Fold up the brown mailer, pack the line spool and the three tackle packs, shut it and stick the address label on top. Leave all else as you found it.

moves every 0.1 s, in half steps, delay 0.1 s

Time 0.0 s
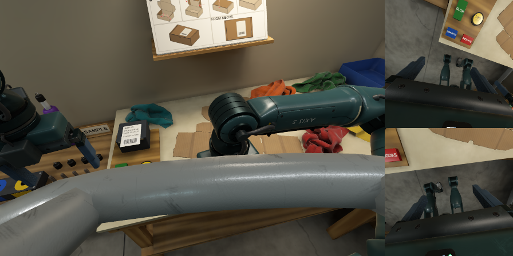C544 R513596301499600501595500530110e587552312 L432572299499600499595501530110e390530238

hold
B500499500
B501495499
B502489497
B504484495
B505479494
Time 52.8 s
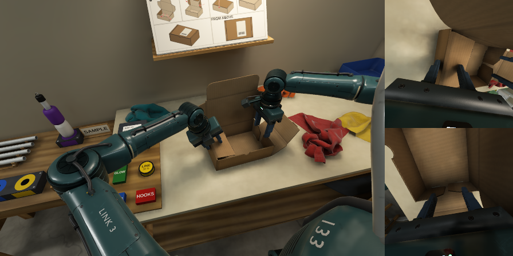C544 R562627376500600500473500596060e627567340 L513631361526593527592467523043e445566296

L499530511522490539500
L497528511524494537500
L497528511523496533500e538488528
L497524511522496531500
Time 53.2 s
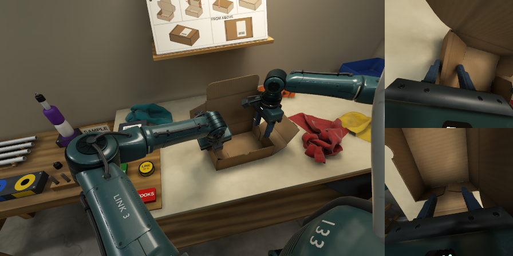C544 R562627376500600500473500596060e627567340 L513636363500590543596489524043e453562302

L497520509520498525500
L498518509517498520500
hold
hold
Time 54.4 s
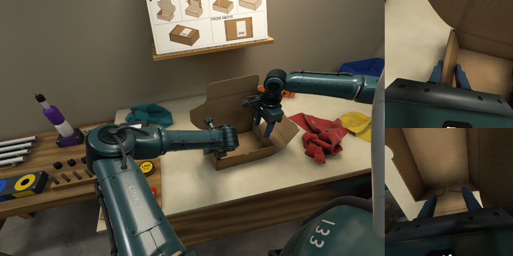C544 R562627376500600500473500596060e627566340 L511639363486583553597500525026e457562305

L487506500498500501490
L489506499498500501490
L489506499497500503490
L492506500497500505490
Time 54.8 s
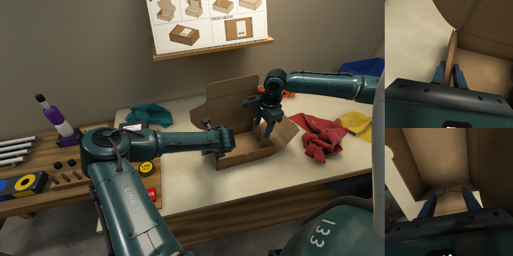C544 R562627376500600500473500596060e627566340 L510638363488583554597498524019e455562304

L494508500497498505490
L494508500497498505491
L496508501497500505492
L496508501497500505493
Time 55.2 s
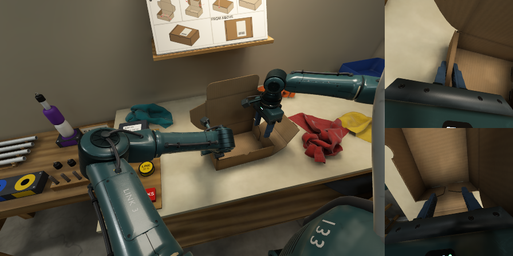C544 R562627376500600500473500596060e627566340 L510638363488583554597498525012e454562303

L499508502497500503494
L501508502497500503495
L501506502498500501495
L501504502498500501495
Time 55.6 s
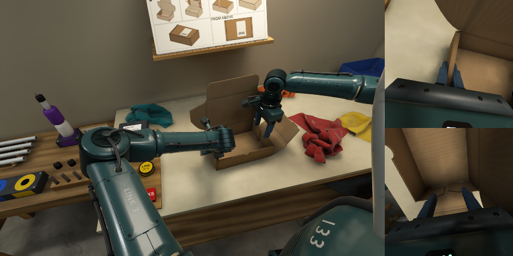C544 R562627376500600500473500596060e627566340 L509638363486583554597500525009e455562304

hold
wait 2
L502514501498500499508
L502524501
L501532502
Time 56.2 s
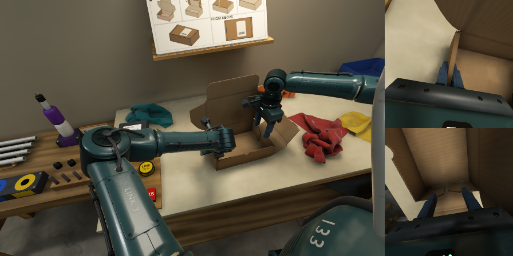C544 R562627376500600500473500596060e627567340 L509638363486583553597501525009e455563304

L501536502498500499508
L501538502e506512505
L501532504
L501530504
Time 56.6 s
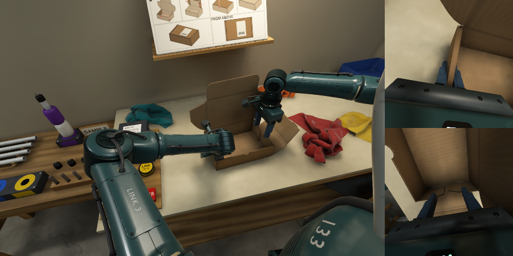C544 R562627376500600500473500596060e627567340 L509642363486584553597501525010e456564305

L501532504
L501532504
hold
hold
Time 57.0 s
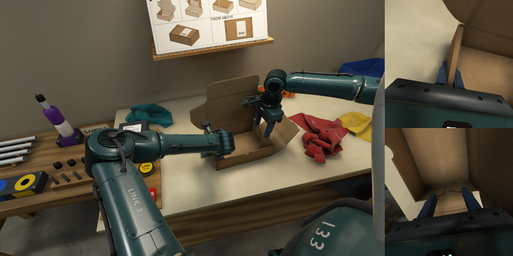C544 R562627376500600500473500596060e627567340 L509643363486584552597501525010e456564305

hold
R503494497498500499460 L499516504502500499540
R505468490496504499460 L501502504502500499540
R514452479495522504460 L501490502495500497540
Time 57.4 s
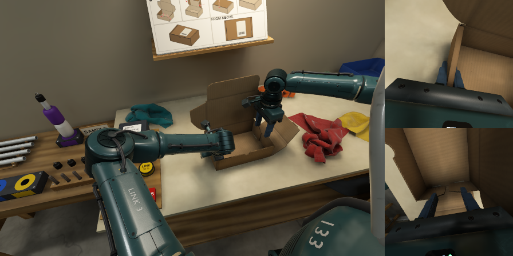C544 R562624375500600499474501596047e628566339 L510642363486585551597500525019e456564304

R523456466494542508467e552476484 L500482500486500496540
R533472457493558511500 L501480498477500494540
R536484454491564513500 L503486495470500492540
R539494455490566514500 L506496494468500491535
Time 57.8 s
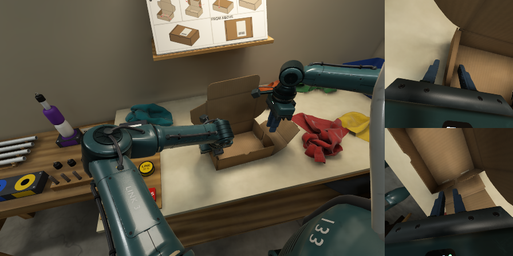C544 R568617367491600496510505599014e640563335 L510639362490592537597501525055e456561304

R542498460486566515500 L508500493468500491500
R546508467482564516500 L513504494466500491500
R548516473477562515500e569516458 L513508496468500491500
R552526480474560516500e569514452 L516510497472500492500
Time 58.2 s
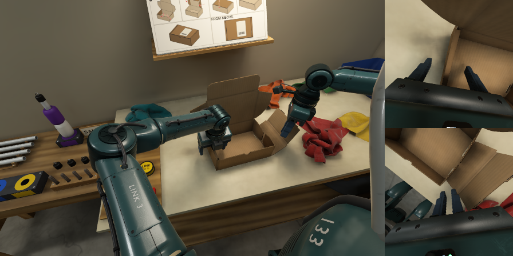C544 R578618360477597491552520583014e655566327 L512640361496599514597500525081e459563307

R557530487472558519500 L516512499477500494500
R558534491472558519500 L517514501482500495500
R558534491472558519500 L515518502489500497500e520510511
R556534491470556519500 L511520501e515508508
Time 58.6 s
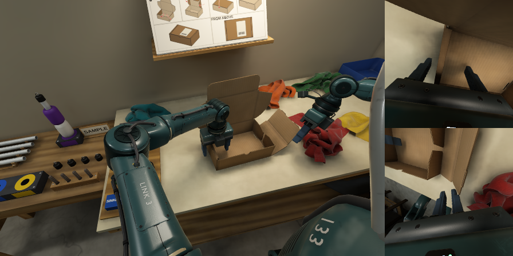C544 R590625357459590486576542549014e669571316 L515642361500600501597500525081e464567310

R555532494472554519500 L507522502498500501500e512510507
R535522498483534512500 L503522503e507514504
R513508500495512504500 L501518502e505508503
R500502500 L498514501
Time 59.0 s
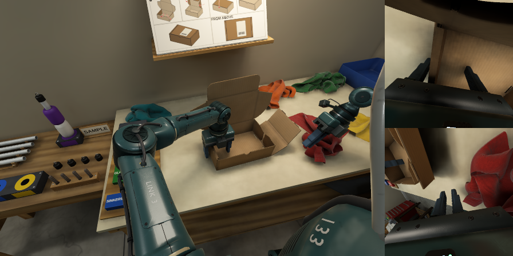C544 R597629357447584486581555522014e675573308 L516645361500600500597500525080e466568311

hold
hold
hold
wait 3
R499502502
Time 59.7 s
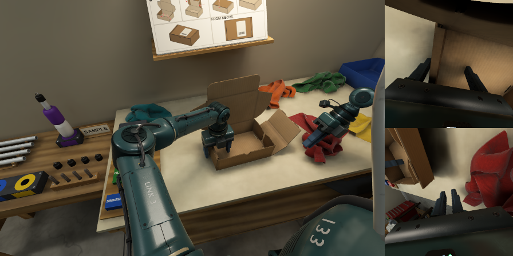C544 R597629356448584486581554522014e675573308 L516646361501600500597499525080e465568310

hold
hold
hold
R483498528
R469498555
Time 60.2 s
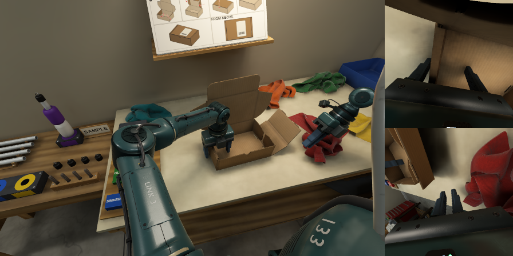C544 R596629358447584487581554522014e674573310 L516646361501600500597499525080e465568310

R466498575
R472500582
R476502585
R476502578
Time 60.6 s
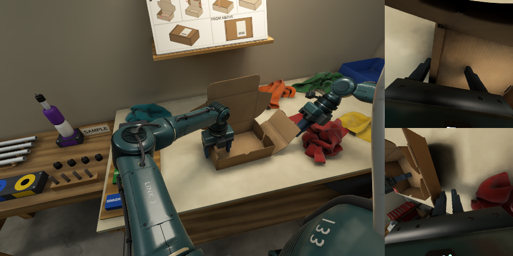C544 R590629375447584486581554522014e662575322 L516646361501600500597499525080e465568310

R486502550
R496502520
hold
hold
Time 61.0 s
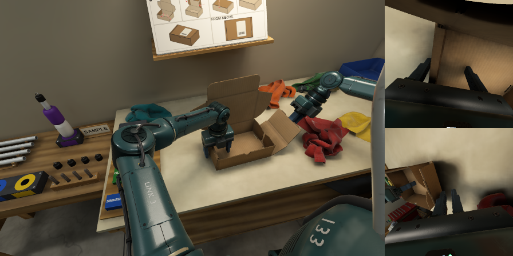C544 R588629381447584486581554522014e657575326 L516646361501600500597499525080e465568310

hold
hold
hold
R501502502
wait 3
R493508504499500504528
R483512505498500507500
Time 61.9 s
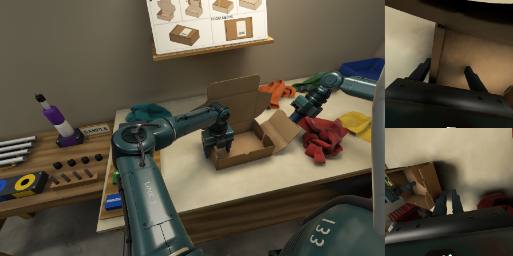C544 R588629381447584486581554522014e657576326 L516646361501600500597499525080e465568310

R473498500e488496510
R465478494
R457470490
R455474489
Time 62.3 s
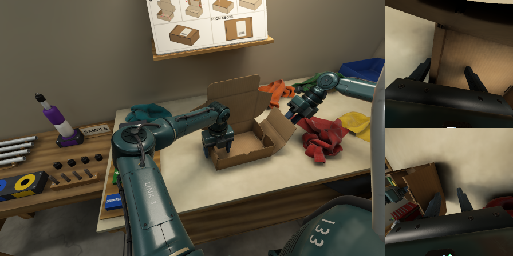C544 R582627380445582486579557522042e655574328 L516646361501600500597499525080e465569310

R448480488
R442488486
R437498486
R441506484e477494513
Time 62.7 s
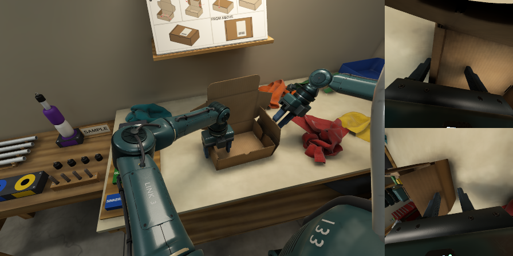C544 R571623378445582486580557522042e651573331 L516646361501600500597499525080e465569310

R450510488
R462508491500500500500
R475514495507504489500
R487520498516506478500
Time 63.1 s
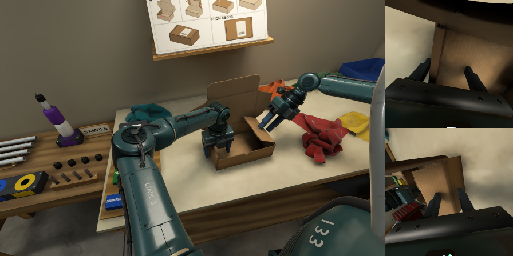C544 R562625375446583487580556522042e647572333 L516646361501600500597499525080e465569310

R492522500525508473500
R495526504529510472500
R497526505534512473500
R498526507538512474500
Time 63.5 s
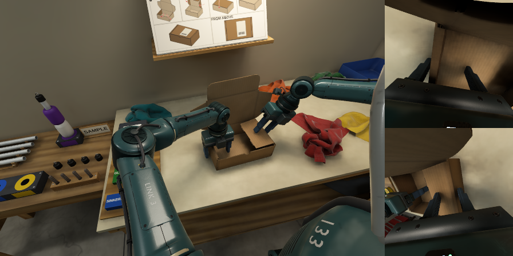C544 R560628375462592506590536524042e644566334 L516646361501600500597499525080e465569310

R498526509541508477500
R497526511540506480500
R497524511536506481500
R498522509533504484500
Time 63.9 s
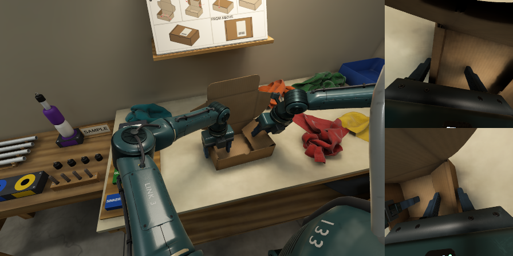C544 R559633377477591535596514526042e639563336 L516646361501600500597499525080e465569310

R498518509529502487500e476498509
R498518507524500491500e481502508
R500512506513500494500e485500505
Re494502502
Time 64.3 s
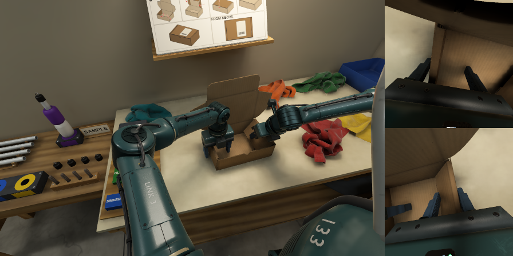C544 R559635378485584553597501526042e635563337 L516646361501600501597499525080e465569310

hold
R501502502
hold
R501502502500500500490
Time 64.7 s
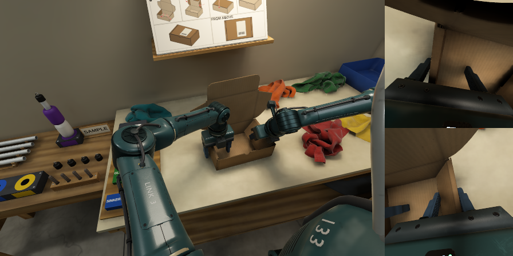C544 R559636378486584553597500526042e635563337 L516646361501600500597499525080e465568310

R505504503500500500490
R509506503500500500490
R512506505
R514504506
R514502506499500498462
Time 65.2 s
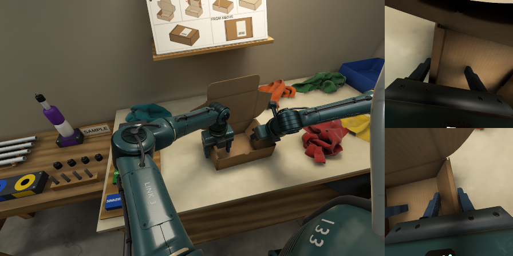C544 R560636378485583553597500526034e637563337 L516646361501600500597499525080e465568310

R512502505
R509502503 L498514499
hold
hold
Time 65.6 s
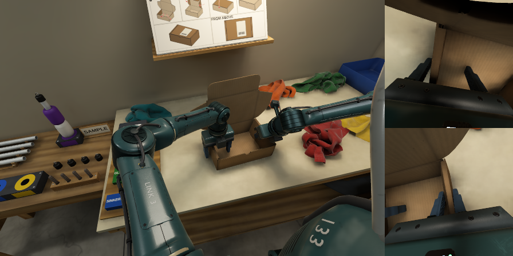C544 R562636379485584553597502525013e639563336 L516646362501600501597499525080e465569310

hold
hold
R496514499500500500497
R496522499
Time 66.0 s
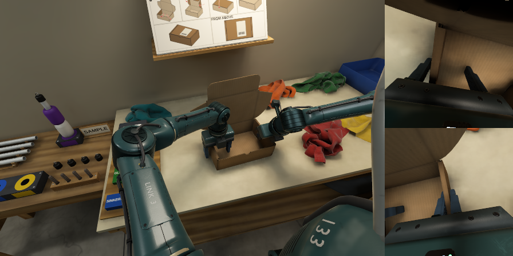C544 R563636379487583553597499525009e639563336 L516646362501600501597499525080e465569310

R496530499
R496538499498498501508
R496544499
R496536499
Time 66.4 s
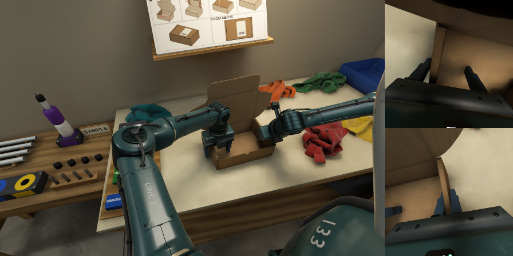C544 R563639379486583554597499525010e638565336 L516646361501600501597499525080e465569310

R496532499
R498532499498500501508
R498532499
hold
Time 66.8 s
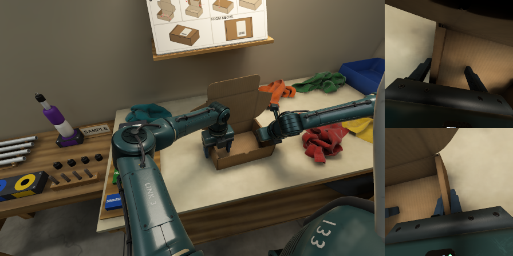C544 R563641379487584553597499525010e638566337 L516646361501600501597499525080e465569310

hold
hold
R496512501502498501540 L498460499499500502508
R496496499501498502540e502492499 L497406497
R499470496502500501540e503478497 L487372498
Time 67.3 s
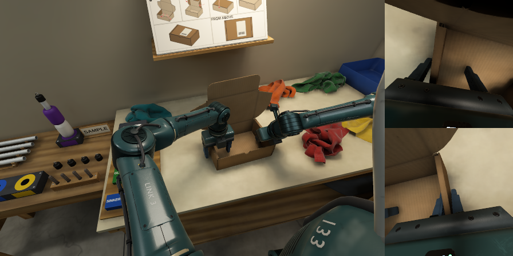C544 R563641379486585552597500526023e638565336 L516640361501600501597499525088e464564309

R502446491500502500540 L470382492501500502500
R506432479495500497534 L430428482502500501500e446462460
R512424471489500497500 L392470474505500503500e419480441
R536428472483500499500 L371498468507500502500e410498429
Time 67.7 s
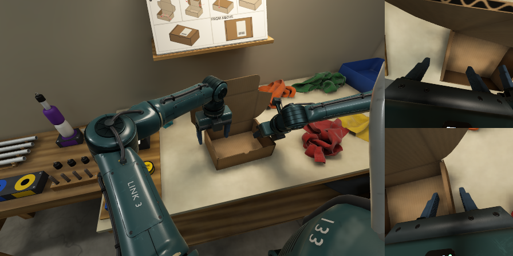C544 R564629376487586549597500526059e641558334 L506620359499600502597500525088e453555301

R562432483478498503500 L371504468507500502500e414504422
R586440495473498506500 L374502469507500502500e423504419
R597446502471498509500 L372502470507500504500e430508415
R602450505471496509500 L372504470507500502500e438514414
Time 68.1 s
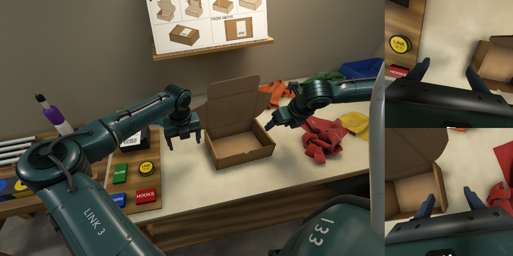C544 R578616373484593534596507526070e657553324 L479620352498600508597500525088e436556284

R602450507471496507500 L374508469507500502500e450514419
R602450507471498507500 L383522473505500503500
R595454504473498506500 L401542476505500503500
R561470502483498505500 L435570486
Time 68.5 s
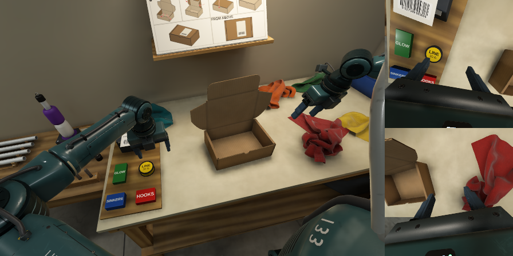C544 R599605374478597514595518526070e667555315 L454624346497599512597500525088e427561268

R521490500 L473584494
L494562500501498502500
hold
hold
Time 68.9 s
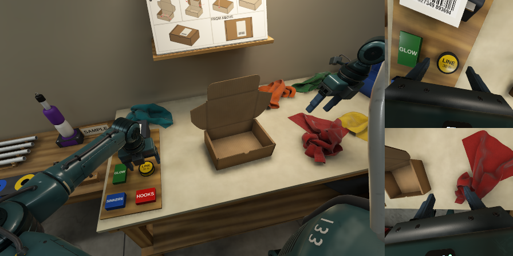C544 R604602374476597509594521526070e668555314 L448637344496599513597500526088e427565268

hold
L500500500
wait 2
L498500499
hold
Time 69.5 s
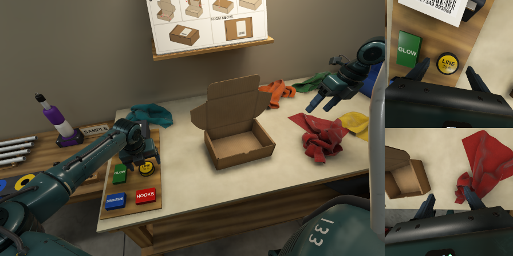C544 R604602374476597509594521526070e668555314 L448637344496599514597500526088e427565267

L500500500
hold
hold
L498518499500500500465
L496534499
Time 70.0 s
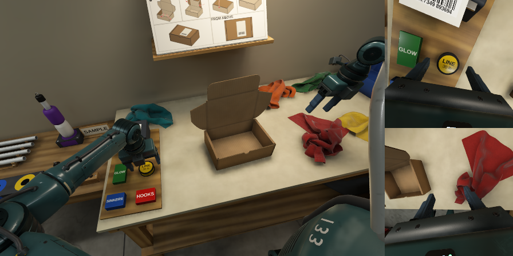C544 R604602374476597509594521526070e668555314 L448637344496599514597500526088e427565267

L498528499
L500510500
hold
hold
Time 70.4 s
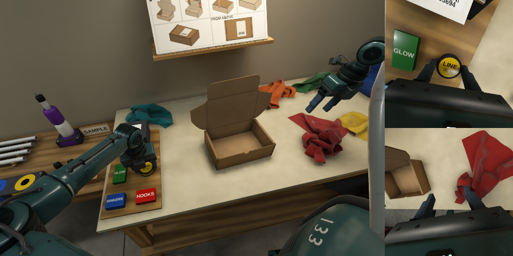C544 R604602374476597509594521526070e668555314 L448641344496599514597500526057e427567268

hold
L500450500e500476494
Re498494501 L507402502
L536388510500502500500
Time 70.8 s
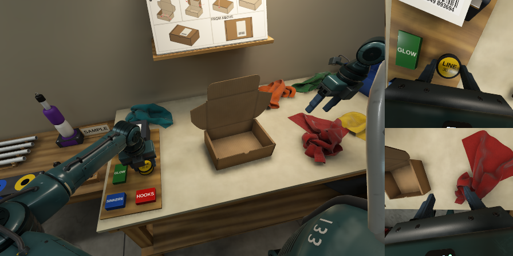C544 R604602374476597509594521526070e668555314 L448632344496599514597500526057e427562267

L566414518
L594450528
L610478533
L619496535
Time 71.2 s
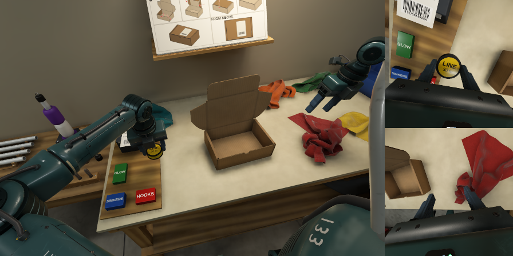C544 R604602374476597509594521526070e668555314 L466619350496599513597501525057e432557277

L619500535
L620500537
L620500537e569488577
L619500535e576488573
